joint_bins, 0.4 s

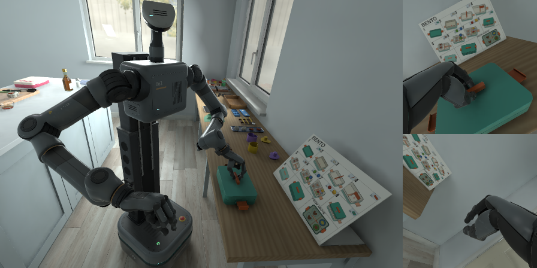R joints -35 55 6 115 -29 8 63, 487 -385 199, 66 0 -75, 68 42 60, 0, tips 17 35 123, 24 58 125, 6 44 75, -13 40 66. L joints 22 38 -67 115 -9 -91 116, 484 89 71, 21 -14 -97, -78 -62 -8, 9, tips 18 -36 122, 25 -62 124, 6 -61 123, -14 -42 57. Torso joints 705. Base. Camera 724 -632 669, -48 75 -46, 82 57 8

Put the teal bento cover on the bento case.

128 128 128 128 128 128 128 1 128 128 128 128 128 128 128 128 128 128 128 128 128 128 128 128 129 128 127 39 127 136 130 128 123 129 128 123 129 128 128 128 128 128 128 128
